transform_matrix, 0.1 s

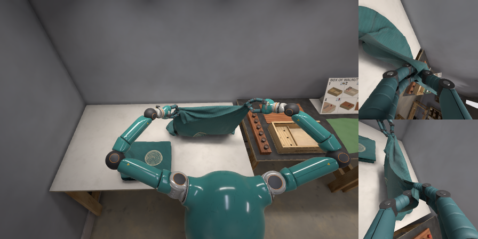R 533 -208 408, 60 69 -40, 75 -31 59, 0, tips 0 -6 144, 12 -2 145, -12 6 148. L 559 227 328, 58 -65 -50, 36 -34 87, 0, tips 0 5 146, 12 -3 146, -12 -6 148. Base. Camera -263 222 1201, 65 0 -76, -1 -100 -1
right matrix: -0.287 0.746 0.601 0.533 0.654 -0.306 0.692 -0.208 0.700 0.591 -0.400 0.408; gripper: 0.000; thumb: 0.000 -0.006 0.144; index: 0.012 -0.002 0.145; middle: -0.012 0.006 0.148
left matrix: 0.732 0.365 0.575 0.559 0.680 -0.339 -0.650 0.227 -0.042 0.867 -0.496 0.328; gripper: 0.000; thumb: 0.000 0.005 0.146; index: 0.012 -0.003 0.146; middle: -0.012 -0.006 0.148
base: 0.000 0.000 0.000

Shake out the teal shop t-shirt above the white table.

right matrix: -0.293 0.763 0.576 0.515 0.677 -0.260 0.689 -0.207 0.676 0.591 -0.440 0.391; thumb: 0.000 0.024 0.124; index: 0.012 -0.022 0.132; middle: -0.012 -0.023 0.130
left matrix: 0.761 0.351 0.545 0.542 0.649 -0.407 -0.643 0.228 -0.004 0.843 -0.538 0.312; thumb: 0.000 -0.029 0.122; index: 0.012 0.020 0.132; middle: -0.012 0.023 0.131
